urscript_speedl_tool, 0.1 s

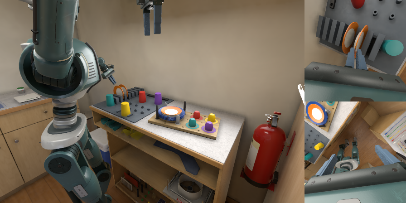R -1 -34 563, 0 100 0, 29 0 -96, 110. L -338 327 1281, 43 89 15, -48 37 -79, 7. Base. Camera 1341, -1 37 93, 100 2 0

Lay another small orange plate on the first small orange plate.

speedl(in_tool([0.000, 0.000, 0.000, 0.00, 0.00, 0.00]), a=5) # right
rq_move(0) # right
speedl(in_tool([0.000, -0.002, 0.038, 0.00, 0.00, 0.00]), a=5) # left
rq_move(200) # left
set_base([0.000, 0.000, 0.00])
